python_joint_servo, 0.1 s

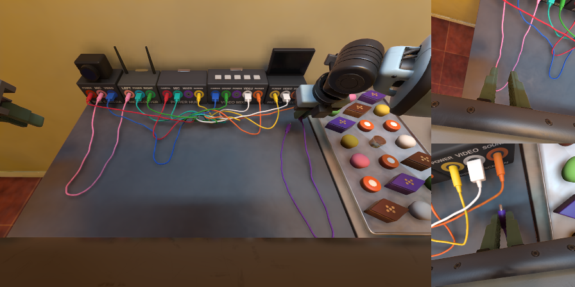R joints 129 51 -108 109 75 -68 62, 561 -254 54, 35 0 -94, -1 -100 0, 11. L joints 141 81 -91 132 -89 91 -128, 415 356 187, 35 0 -94, 1 -100 0, 19. Torso joints 390. Base. Head 0 55. Camera 193 0 432, 57 0 -82, 0 -100 0
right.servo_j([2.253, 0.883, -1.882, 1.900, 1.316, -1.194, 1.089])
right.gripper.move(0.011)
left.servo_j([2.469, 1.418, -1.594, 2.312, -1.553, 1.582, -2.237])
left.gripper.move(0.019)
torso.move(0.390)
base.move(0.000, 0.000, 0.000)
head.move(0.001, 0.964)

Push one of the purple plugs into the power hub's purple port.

right.servo_j([2.328, 0.906, -1.826, 1.972, 1.391, -1.295, 1.106])
right.gripper.move(0.000)
left.servo_j([2.467, 1.419, -1.596, 2.312, -1.554, 1.580, -2.237])
head.move(0.001, 0.963)
